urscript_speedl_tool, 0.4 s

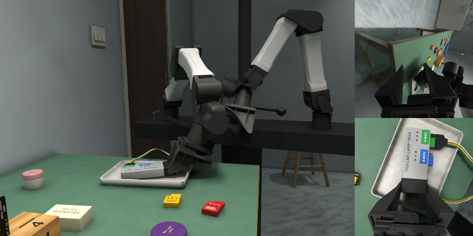R -30 264 787, -40 91 -5, -10 1 99, 60. L 216 205 878, -32 60 -73, -2 -78 -63, 55. Camera 293, 0 16 99, 100 3 0

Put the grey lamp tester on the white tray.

speedl(in_tool([0.000, 0.001, 0.005, 0.00, 0.02, 0.00]), a=5) # right
rq_move(69) # right
speedl(in_tool([0.000, 0.000, 0.000, 0.00, 0.00, 0.00]), a=5) # left
rq_move(68) # left
